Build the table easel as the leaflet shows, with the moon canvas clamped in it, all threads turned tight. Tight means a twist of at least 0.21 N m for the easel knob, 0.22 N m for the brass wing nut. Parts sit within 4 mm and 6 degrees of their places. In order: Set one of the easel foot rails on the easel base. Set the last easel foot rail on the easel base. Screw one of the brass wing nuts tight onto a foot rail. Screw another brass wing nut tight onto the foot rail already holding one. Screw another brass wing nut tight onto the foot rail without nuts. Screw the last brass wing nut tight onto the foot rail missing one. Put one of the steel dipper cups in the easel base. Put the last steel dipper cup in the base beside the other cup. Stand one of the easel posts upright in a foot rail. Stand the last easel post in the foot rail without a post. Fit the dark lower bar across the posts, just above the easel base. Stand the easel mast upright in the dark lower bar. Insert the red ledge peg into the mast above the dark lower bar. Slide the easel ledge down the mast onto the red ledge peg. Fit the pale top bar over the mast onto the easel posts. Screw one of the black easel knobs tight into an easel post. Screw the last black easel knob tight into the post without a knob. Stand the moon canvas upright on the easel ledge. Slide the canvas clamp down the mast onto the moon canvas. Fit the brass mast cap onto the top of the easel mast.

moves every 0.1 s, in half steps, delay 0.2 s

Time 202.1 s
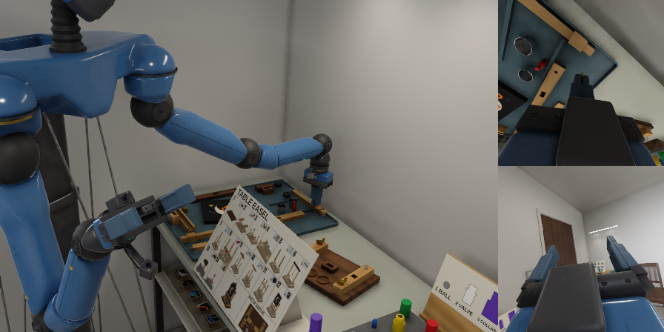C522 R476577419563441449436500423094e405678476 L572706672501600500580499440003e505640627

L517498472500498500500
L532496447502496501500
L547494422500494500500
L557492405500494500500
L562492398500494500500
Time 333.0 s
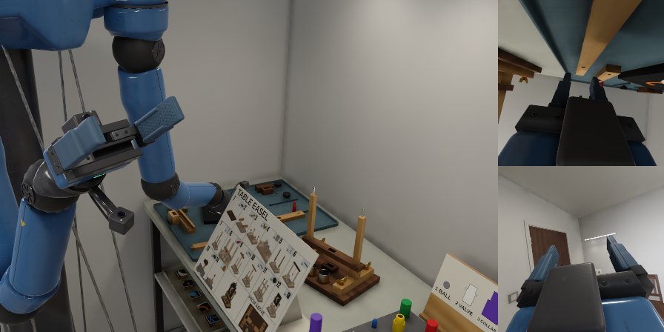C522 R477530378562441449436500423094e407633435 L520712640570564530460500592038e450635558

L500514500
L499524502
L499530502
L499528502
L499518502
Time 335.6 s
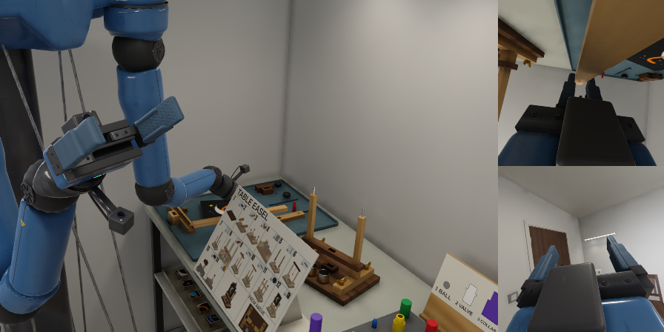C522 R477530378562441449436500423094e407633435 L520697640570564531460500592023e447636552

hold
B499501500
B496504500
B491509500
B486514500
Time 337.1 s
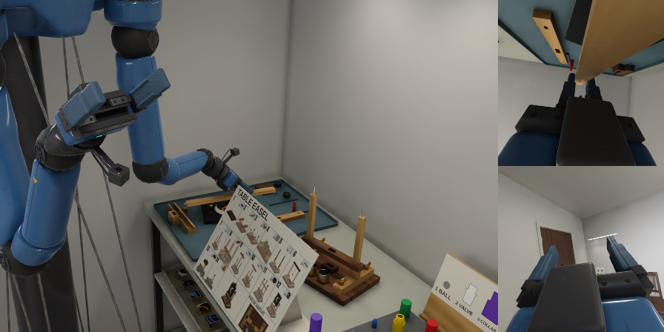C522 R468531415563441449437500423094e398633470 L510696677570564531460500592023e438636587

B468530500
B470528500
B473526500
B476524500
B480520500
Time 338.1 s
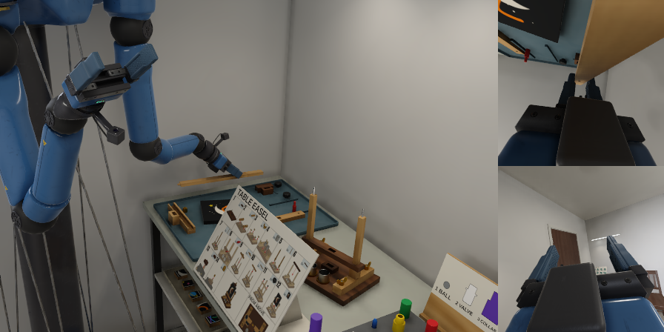C522 R457530453562441449436500423094e388633508 L500697715570564530460501592023e428636625

hold
hold
hold
hold
hold
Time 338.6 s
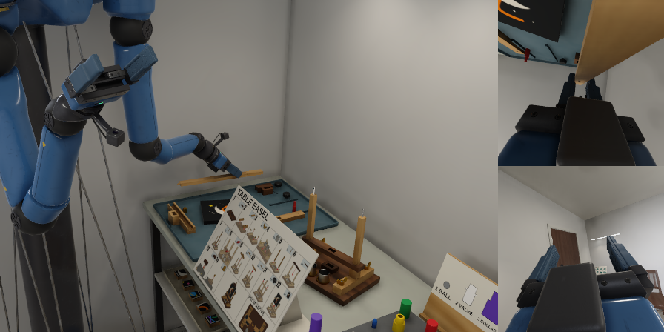C522 R458531452562441449436500423094e387633509 L500696714570564531460500592023e428636626

hold
hold
hold
L509494489505504502500
L522486475512510507500
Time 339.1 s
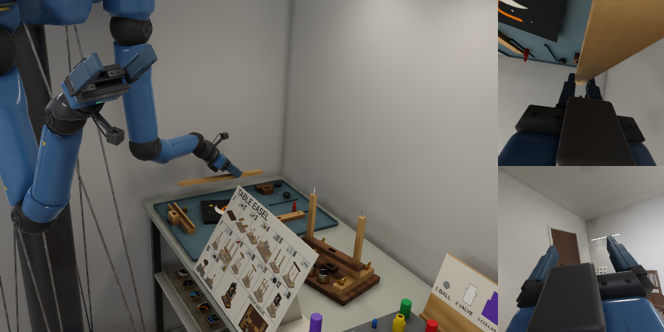C522 R457530452562441449436500423094e387633509 L500696714570564531460500592023e428636626

L540476454522520514500
L559466436531528518500
L570460420537534521500
L578456412540536522500
L579456410542538523500
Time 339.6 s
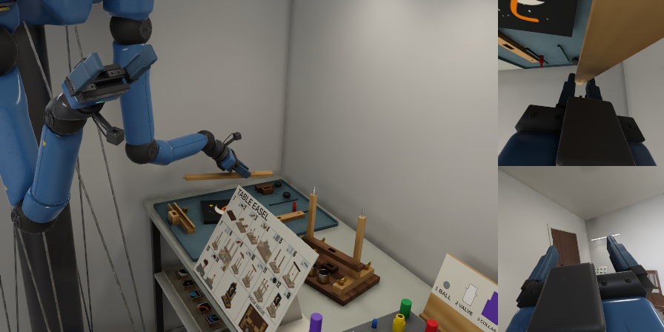C522 R457530452562441449436500423094e387633509 L511691703568567532477478595023e426636621

L578456412541540525500
L577456414539540526500
L579454415539540526500
L580456413539540526500
L581456411539540526500
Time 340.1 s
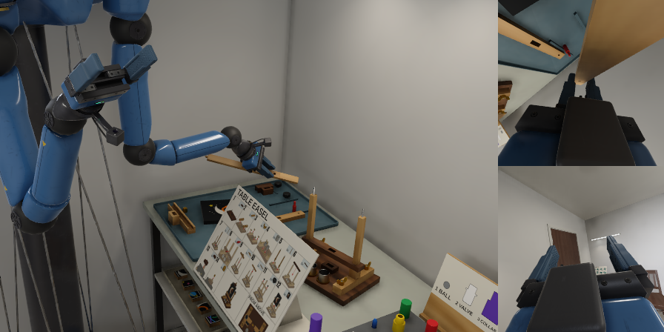C522 R457530452562441449436500423094e387633509 L532678678563569535521442579023e425636618

L579456410538540528500
L578456412538540528500
L578456412535542529500
L578454412535542529500
L578454412535542529500
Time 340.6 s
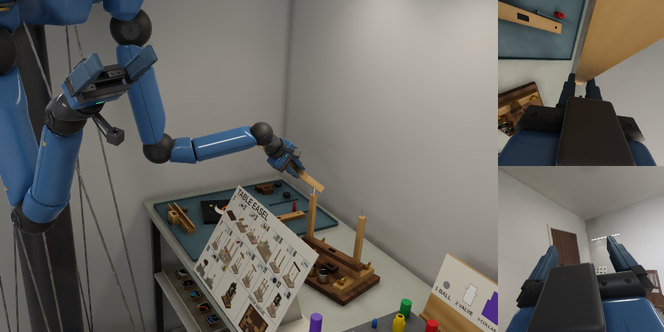C522 R457530452562441449436500423094e387633509 L552667656559571538557430542023e439635620

L578456412535542529500
L570464411534542528500
L556476407534542528500
L531498400533542530500
L507518394531542529500
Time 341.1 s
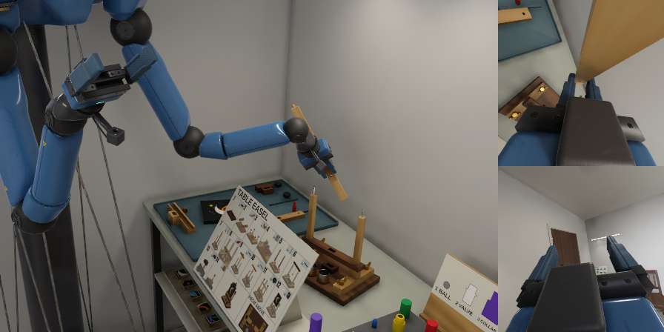C522 R457530452562441449436500423094e387633509 L575655628554574540583447486023e463627614

L488536390531542529500
L479546390531542529500
L477548394527538527500
L478544405524534524500
L483538429518526519500
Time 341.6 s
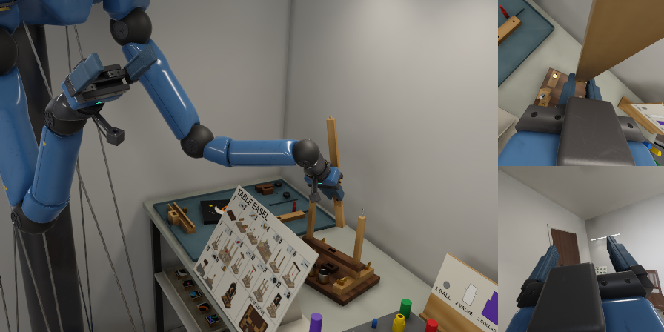C522 R457530452562441449436500423094e387633509 L575664598549576543579482441023e470622602

L491532457510518513500
L495526481504508506500
L498518495
L499508502
L499502502
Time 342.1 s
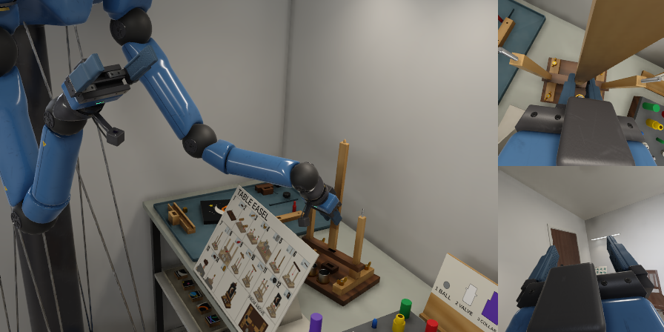C522 R457531452562441449436500423094e387633509 L572673584547577544568500427023e473618594

hold
hold
hold
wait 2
L501500503501502498500
L504502506
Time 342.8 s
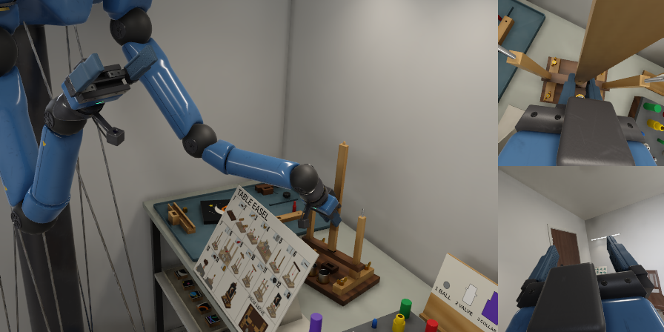C522 R457530452562441449436500423094e387633509 L572674585547577544568500427023e473618594

L502508505
L499512502
L500512500
L500510500
L500504500
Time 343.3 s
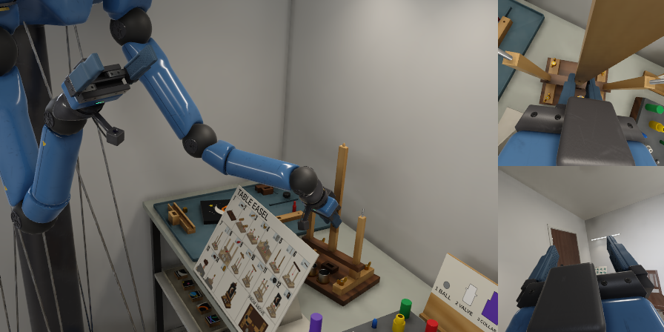C522 R457530452562441449436500423094e387633509 L572676585548576544567500426023e473618594

hold
hold
L498502499
L498508499
L498522499
L498534499500502500500
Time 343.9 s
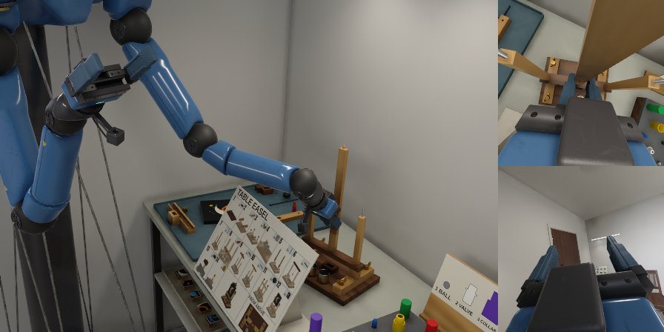C522 R457530452562441449436500423094e387633509 L572677585548576544567500426023e473618594

L498540499
L500538500
L500530500
L498520499
L498512499
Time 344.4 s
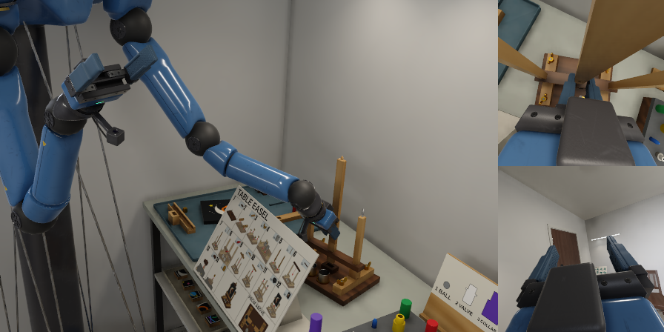C522 R457530452562441449436500423094e387633509 L572685585549576543567500426023e475616593

L497510501500500500500
L499512502
hold
hold
hold
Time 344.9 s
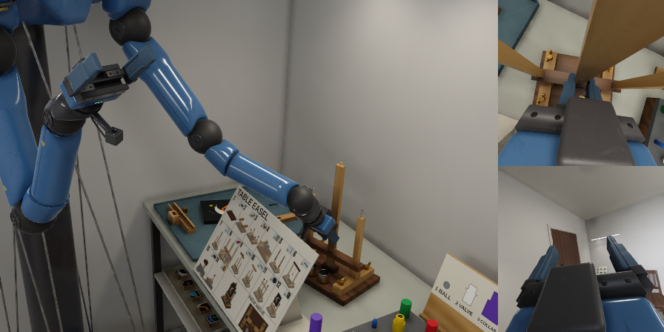C522 R457530452562441449436500423094e387633509 L572690585549576544567499426023e477614592

hold
L498502499
L498508499
L500512500
L500512500
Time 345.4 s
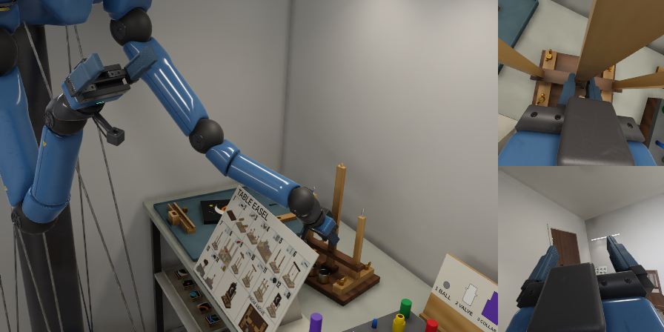C522 R457530452562441449436500423094e387633509 L572691585548576543567500426023e478614591

hold
hold
hold
hold
L500500500500500500500
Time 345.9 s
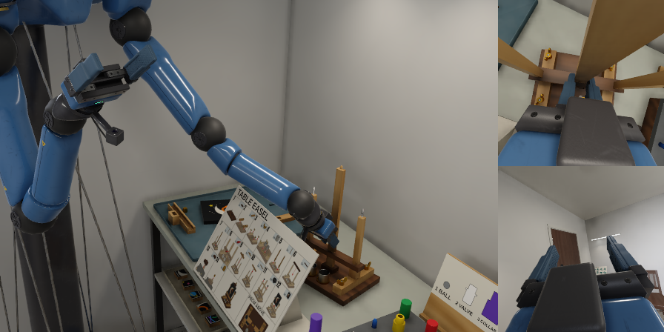C522 R457530452562441449436500423094e387633509 L572692585549576544567500426023e479612590

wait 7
L500500500500500500510
L500500500500500500509
hold
hold
hold
hold
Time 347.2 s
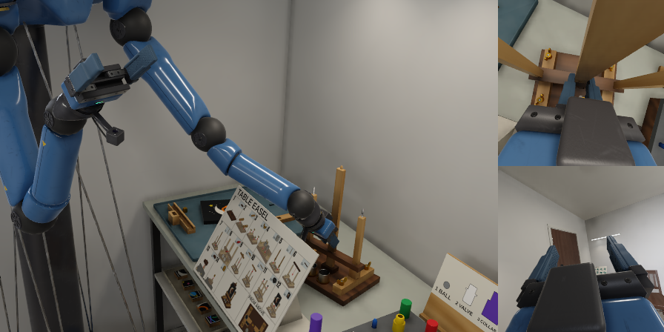C522 R457530452562441449436500423094e387633509 L572692585549575544567500426023e479612590

L498498499
L497494497
L492490492
L485478489499500502500
L475468493499498506500
L466464509495496517500
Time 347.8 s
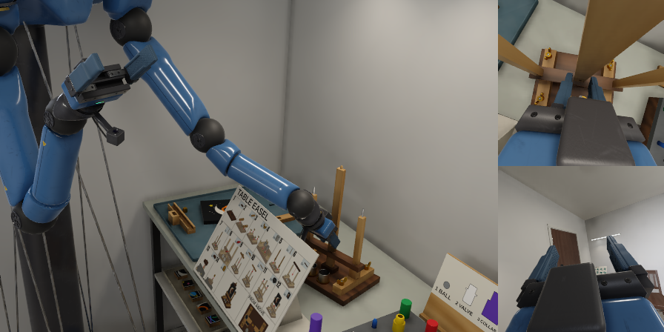C522 R457530452562441449436500423094e387633509 L572692585549576544567500426032e478613591

L456464524489498530500
L449462536481506542500
L442460542476516549500
L439454550475526548500
L440448561475534541500
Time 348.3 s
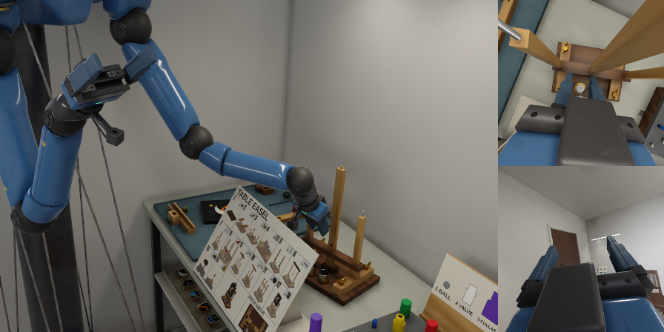C522 R457530452562441449437500423094e387633509 L561682588531588537566508425032e470621598

L447444575479542532500
L457442588482546525500
L477440597489546515500
L499442602493544506500
L512446602496540500500
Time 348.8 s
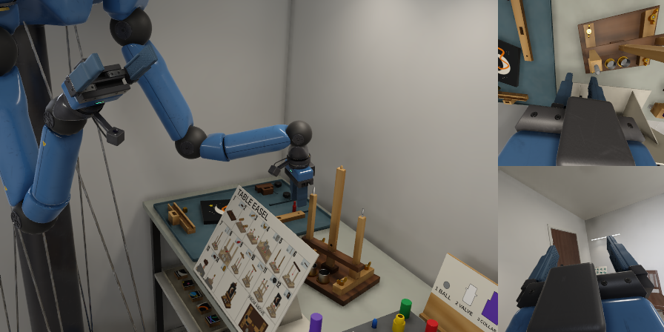C522 R457530452562441449437500423094e387633509 L547669603508599513537509407032e465626611

L515452594499536497500
L512464571502526496500
L506476546501516498500
L499488522501508498500
hold
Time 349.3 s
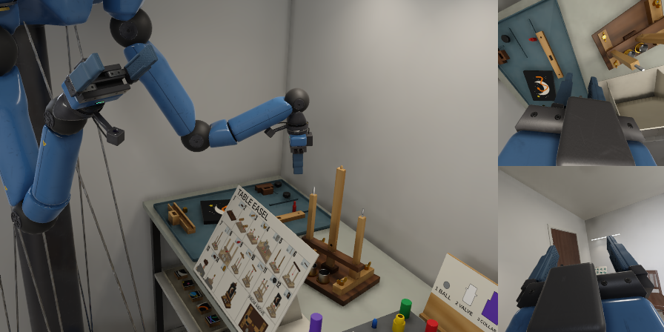C522 R457530452563441449437500423094e387633509 L548654631509599505498505400032e468624621

hold
hold
L500502500
R499504502 L500506500
R499514502e500514500 L500514500e503514499
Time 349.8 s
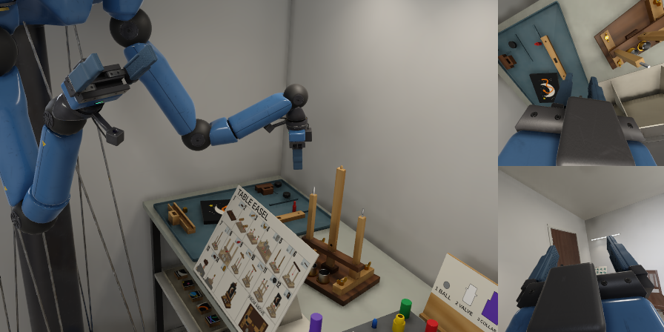C522 R457530452562441449436500423094e387633509 L548652633510599505494505400032e469624622

R500524500e503528497 L500524500e503526499
R501532498e503536497 L500532500e502536501
R501540498e500538500 L500540500e500538500
R500548500e493544506 L500548500e498542499
R499548502e493544506 L500548500e498542499
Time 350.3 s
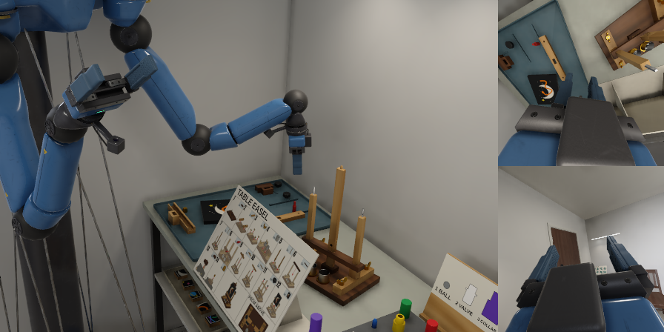C522 R457536452562441449437500423094e387638509 L548657633510599505494505400032e469629622

R497546501e496542505 L500546500e500542500
R498542499e497542501 L499542502e500540500
R500540500e500540500 L500540500e500540500
R500538500e503540499 L500536500e502540501
R500538500e503540499 L498538499e502540501
